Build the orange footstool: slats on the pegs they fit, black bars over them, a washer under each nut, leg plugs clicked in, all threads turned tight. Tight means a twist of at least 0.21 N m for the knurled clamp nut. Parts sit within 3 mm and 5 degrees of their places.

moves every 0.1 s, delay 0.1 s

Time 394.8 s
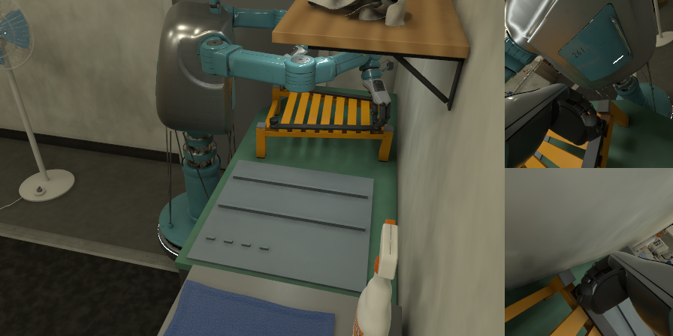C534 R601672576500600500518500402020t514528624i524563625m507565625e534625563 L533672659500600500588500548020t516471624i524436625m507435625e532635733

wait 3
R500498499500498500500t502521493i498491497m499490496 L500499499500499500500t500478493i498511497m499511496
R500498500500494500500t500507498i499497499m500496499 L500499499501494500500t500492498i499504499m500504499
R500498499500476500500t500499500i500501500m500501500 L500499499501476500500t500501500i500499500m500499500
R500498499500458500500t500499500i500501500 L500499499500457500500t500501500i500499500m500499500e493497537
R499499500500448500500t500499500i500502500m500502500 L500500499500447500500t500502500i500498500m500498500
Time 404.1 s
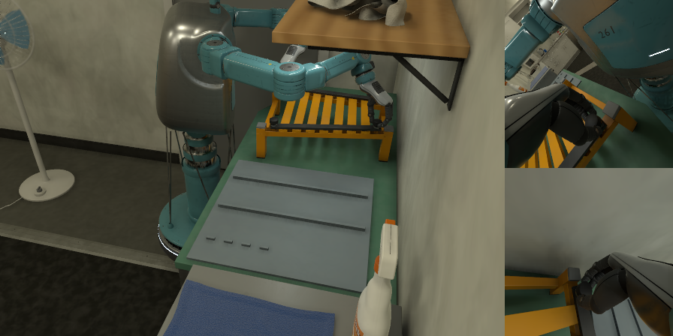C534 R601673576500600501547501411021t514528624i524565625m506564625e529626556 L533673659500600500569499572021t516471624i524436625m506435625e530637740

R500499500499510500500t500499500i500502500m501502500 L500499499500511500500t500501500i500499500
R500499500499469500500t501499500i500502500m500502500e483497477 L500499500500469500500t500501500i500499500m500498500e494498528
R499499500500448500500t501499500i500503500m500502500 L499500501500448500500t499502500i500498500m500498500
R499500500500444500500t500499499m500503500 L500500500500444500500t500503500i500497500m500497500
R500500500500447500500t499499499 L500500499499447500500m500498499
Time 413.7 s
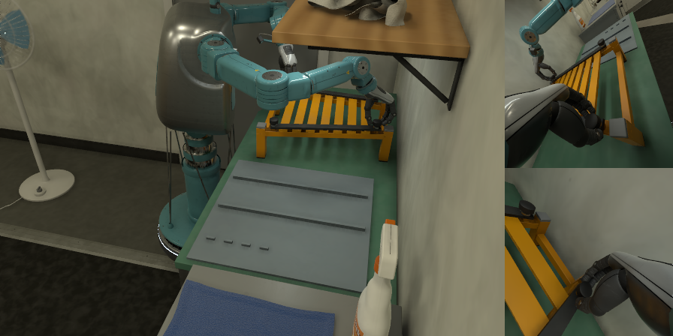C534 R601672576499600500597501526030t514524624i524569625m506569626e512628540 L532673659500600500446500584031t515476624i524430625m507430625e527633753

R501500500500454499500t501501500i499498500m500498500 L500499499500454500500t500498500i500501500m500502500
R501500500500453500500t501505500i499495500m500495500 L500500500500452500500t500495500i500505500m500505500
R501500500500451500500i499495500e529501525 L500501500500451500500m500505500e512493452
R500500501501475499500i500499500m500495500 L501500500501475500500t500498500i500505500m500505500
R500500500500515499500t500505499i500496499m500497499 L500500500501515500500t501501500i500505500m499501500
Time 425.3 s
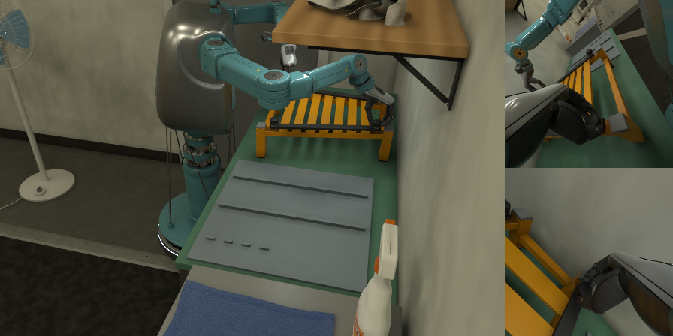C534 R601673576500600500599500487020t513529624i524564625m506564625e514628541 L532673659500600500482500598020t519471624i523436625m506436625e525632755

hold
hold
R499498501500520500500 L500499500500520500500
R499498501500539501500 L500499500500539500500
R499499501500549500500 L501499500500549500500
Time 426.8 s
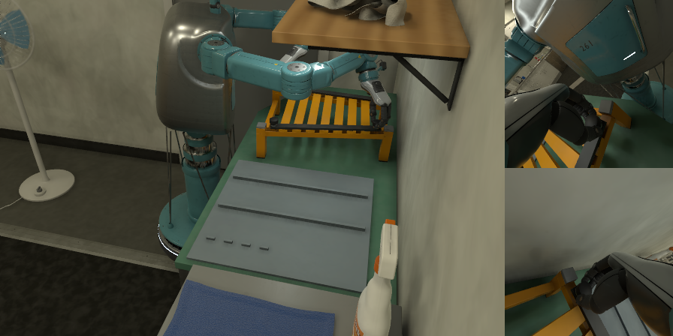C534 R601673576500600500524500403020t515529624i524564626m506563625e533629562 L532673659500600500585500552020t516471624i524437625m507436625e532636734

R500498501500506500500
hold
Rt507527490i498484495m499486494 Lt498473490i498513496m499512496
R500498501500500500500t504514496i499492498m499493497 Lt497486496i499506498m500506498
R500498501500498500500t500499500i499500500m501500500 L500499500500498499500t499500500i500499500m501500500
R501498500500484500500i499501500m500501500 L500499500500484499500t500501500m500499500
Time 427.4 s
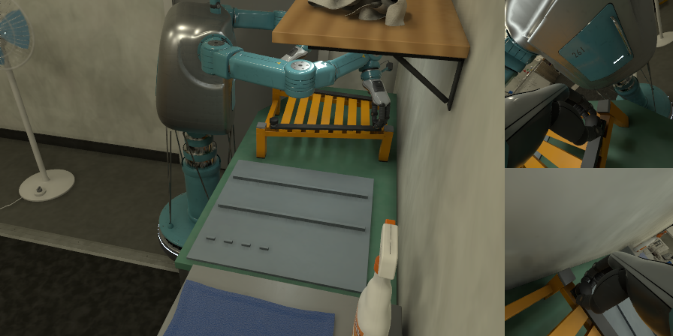C534 R601673576500600500520500402021t515528624i524565626m506564626e534629563 L532673659500600500587500549021t517472624i524436625m507435625e532636733

R501499500500465500500t500498500i499502500m500501500e480496472 L500499500501464500500t499501500i500499500m500498500
R500499500500451500500t500499500i500502500m500502500 L500500500501451500500t499501500i500498500m500498500
R499499500501446500500t500498500i500503500m500503500 L500500501500446500500t500502499i499497499m500497499e488490542
R499500500501447500500t500497499i500503499m500504499 L500500501499447500500t501503499i499497499
R499500500501450500500t500498500 L499500501499450500500i500498500
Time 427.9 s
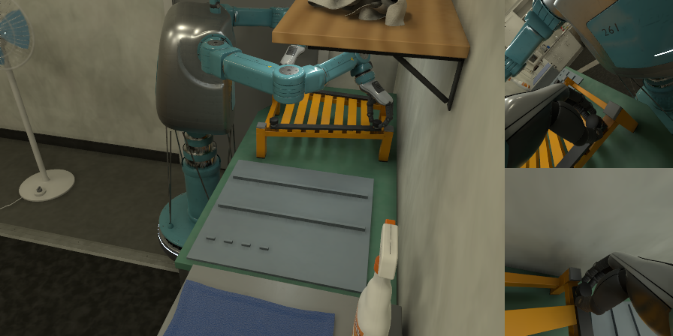C534 R601673576500600500575500434027t515525624i523568626m506567626e523628549 L533673659500600501539499592028t515475625i524433625m507432625e528635748

R500501500500452500500 L499500500500453500500t500501500e495491514
R500501499500454500500i501500500m501500500 L500500500500453501500e499510501
R500500499501454500500t500501500m500499500 L500500500499453500500e503519491
R500500499501454500500 L500500500499453500500t499499500
R501500498501455500500 L501500500500454500500
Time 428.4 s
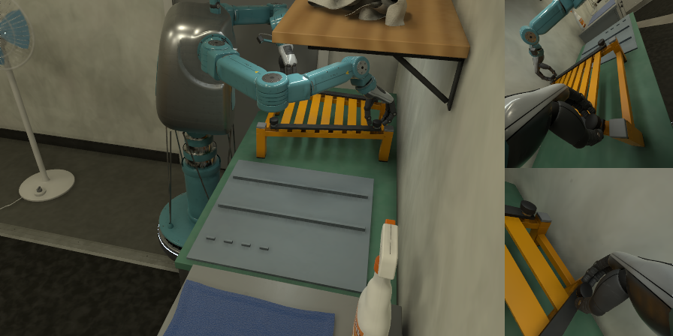C534 R601672577500600499596500526031t515524624i524570625m506570625e512630540 L532673660500600500446500584031t516477624i524431625m507430625e527635751

R501501499501455501500t500504500i500496500m500496500 L501500499500454500500t499496500i500505500m500504500
R501501500500452500500i500495500m500495500e525502520 L500500499500452500500e513484456
R500501501500459499500t500504500m500495500 L500500500501459500500t500496500i500505500m500504500e511468462
R500499500500495499500t500499500i500495500m500495500 L501500501501494499500t500499500i500503500m499499500
R500500500499531501500i500495500m501500500 L500500501501530500500t501490497i499505498m499504498
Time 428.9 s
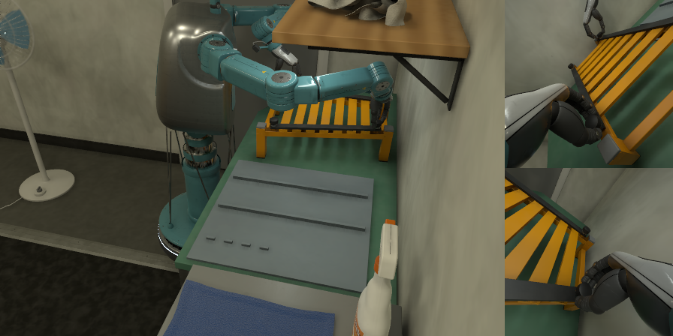C534 R601673576500600501553499585025t516525625i524565625m506565626e520631547 L532673659500600499403500525025t514474624i524435626m507433625e532627737

R499500501499545501500t499505499i499498500m500498499 L499500502501546500500t503478493i498510496m499509496
R499500500500546500500t501517496i498494498m500492497 L500500501500547500500t502471490i498514495m499513495
R500500499500546499500t503527491i498490496m499486494 L500499500500546500500t499474491i498516495
R500500499500546499500t504529489i498488495m499483492 L500499500500547500500i498517495
R500499498500544499500t506527491i498490496m499483493 L500499499499544500500
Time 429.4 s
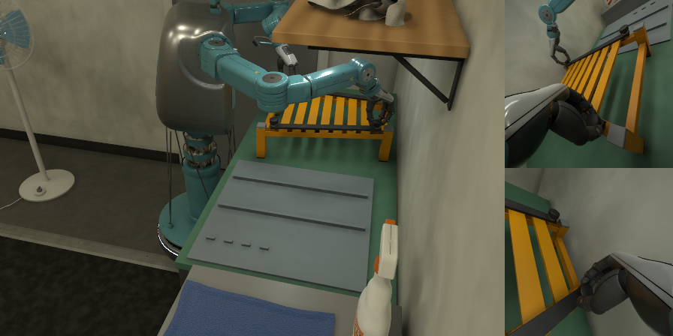C534 R601673577499600500598501521021t512528624i524562625m507566626e513629541 L532673660500600501450499587021t519470624i524434625m505436624e526629754

R501498498500529499500t508528490i497489496m499481492 L500499499499528500500t497475490m501510496
Rt511528490m498481492 L500499500499511500500
R500498497500503500500t513529489
Rt514529489 Lt495475490i498517494
L499499499
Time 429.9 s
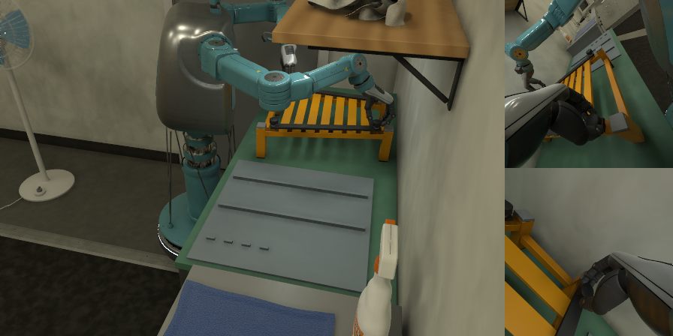C534 R601673577500600500599500487020t508529623i524561625m507566626e514629542 L533673660500600499482501598021t519471624i524434626m506436624e525631756

Rt512522493i498491497m499486494
R499499497500500500500t504508498i499497499m500495498
R499499497500499500500t500499500i500501500m500501500 Lt495474490
R499499497500499500500t500499500i500501500m500501500
R500499497500496500500t500498500i500501500m500501500
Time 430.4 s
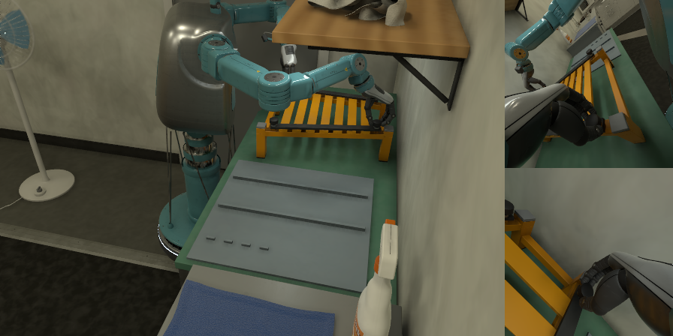C534 R601673577500600500599500489022t508528623i524563625m507567626e514629542 L533673659500600499481501598021t519471624i524435625m506436624e525631755

R500499498500479501500t500498500i500501500m500502500
R499499499500466501500t507505500i499499500m499496499 Lt494474490i498516495
R499500499501474500500t508517496i498492498m499490496
R500500500501489499500t508527492i497486496m499485494
Rt504526491i497485495
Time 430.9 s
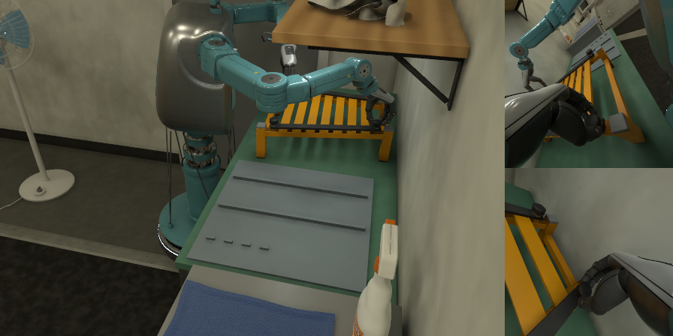C534 R601673576500600500597500523023t512528624i524566626m506566625e512630540 L532673659500600500481500598021t517472624i525436625m506436624e525631755

Rt503521493i498487496m500491496
Rt503524492i498486496m500490496
R500499502500502500500t504527490i498485495m499489495 L500498500500504500500
R500499502500510500500t504528490i498484495m499488495 L500499500501520500500
R500499501500518500500 L500499500501537500500
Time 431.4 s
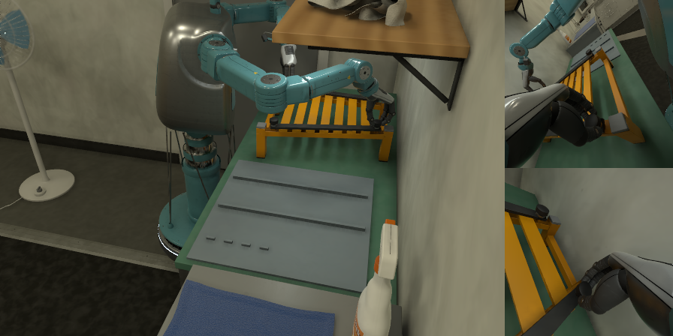C534 R601673576500600500598500522021t511529624i524565625m506565625e512630540 L532673659500600500487500599021t516471624i525436625m506436624e526631755

R500499501500522500500 L500499500500548500500
R500499501500524500500 L501499500500553500500
R500499500500518500500t509525492i497488496 L500499499499542500500
Rt511527490i497487495m499486494 L500499499499521500500
hold
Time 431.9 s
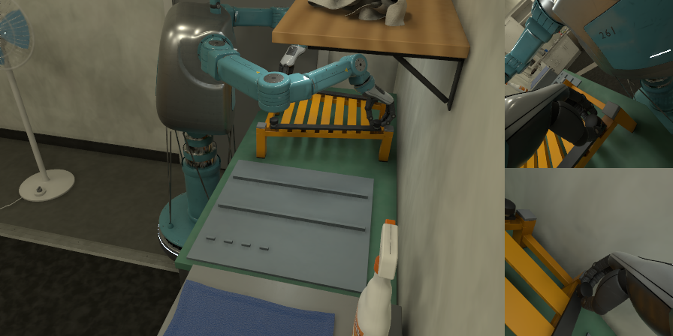C534 R601673577500600500599500488019t506530623i524563625m506566625e514630542 L532673660499600499559501581020t516471624i526437625m506436624e529636744

R500499499500501499500t512527490
hold
hold
R500499499500500500500t512525492i497488496m500487495
R500499499500499500500t506513497i499494498m500494498
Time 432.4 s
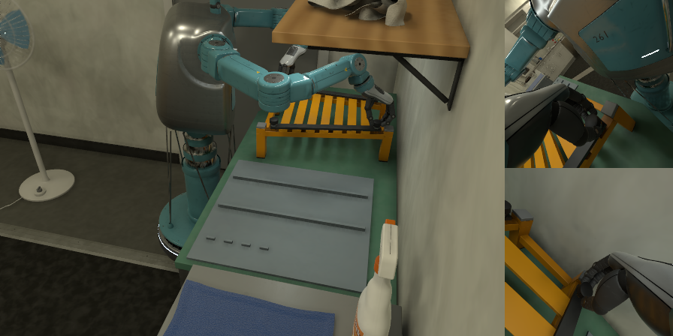C534 R601673577500600500599500487019t506530623i524563625m506565625e514630542 L532673660499600500561501580020t516471624i526437625m506436624e530636744

R500499499500499500500t500499500i501500500m499500500
R500499499500499500500i500501500m500501500
R500499499500495500500t500499500i499502500m500501500
R499500500500479500500t500499500i499502500m500502500
R499500500500466500500t510505500i499498500m501497499
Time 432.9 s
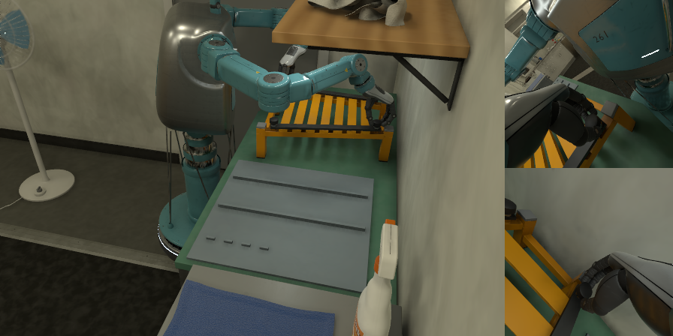C534 R601673577500600500600500502024t505528623i525566625m506568626e513630541 L532673660499600500561501580020t516471624i526437625m506436624e530636744

R500499499500474500500t511516497i498491498m500491497
R500500500500489500500t510527492i498486496m500486495
R500500501t506530489i497484495m499486494
Rt505529489
R500500502500501500500t505529489i497484495m500488495
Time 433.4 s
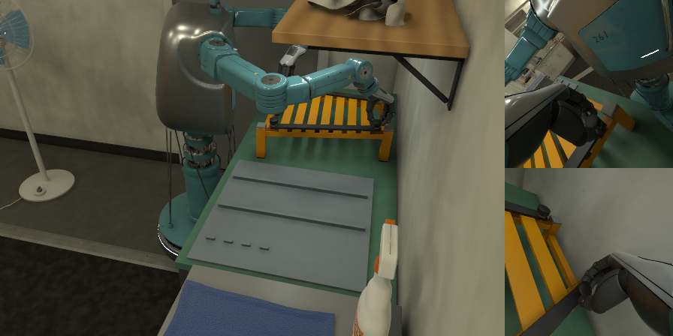C534 R601673576500600500597500526020t511530624i524566625m506565625e512630540 L532673660499600500561501580020t516471624i526437625m506436624e530636744

R500500501500503500500t505529489
R500500501500512500500t505529489
R500500501500522500500e501495501 L500498499500504499500
R500500501500525499500 L500499499500523499500
R500499500500523499500 L500499499500541499500
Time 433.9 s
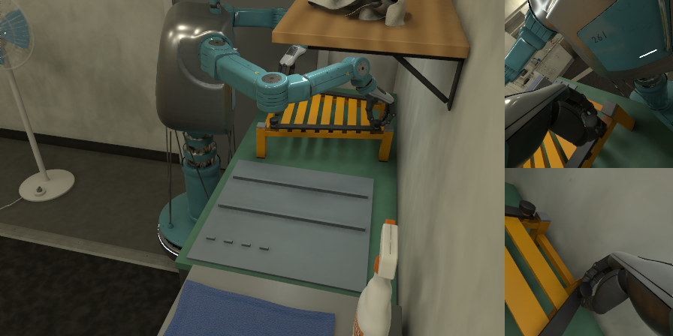C534 R601673577500600500600500500019t505531623i524564625m507566625e513629541 L532673660500600500571500571020t516471624i526437625m506435624e530636740

R500499499500515500500t510525492i498488496 L500498499500532500500
Rt512527490i498487495m499486494 L499498499501513500500
hold
Rt514527490i497488496
Rt510520494i497491497m499489496 Lt497481493i497511496m500507497
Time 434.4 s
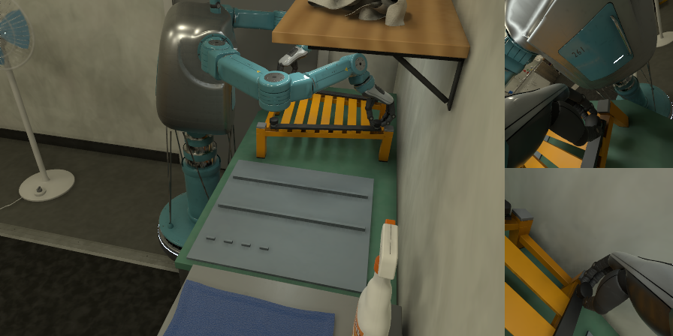C534 R601673576500600500599500487017t503532622i525563625m507566625e514629542 L533673659500600500587500549020t517471624i525437625m506436624e532636733

Rt503507499i499497499m500496499 L499499499500499500500t498493498i499504499m500502499
R500499499500499500500t500499500i501500500m500501500 L499499499500495500500t500501500i500499500m500499500e500496505
Rt500499500i500501500m500501500 L500499500500477499500t499501500m500498500e497496521
R499499499500495500500t500498500i500502500m500502500 L500499500501459499500t499501500i500498500m500498500
R499500500500479500500t500498500i499502500m500502500 L500500500500452500500t499501500i500498500m500498500
R500500500500463500500t502493500i499505499m500505499 L500500500500452500500t500502500i500497500m500497500e490491535
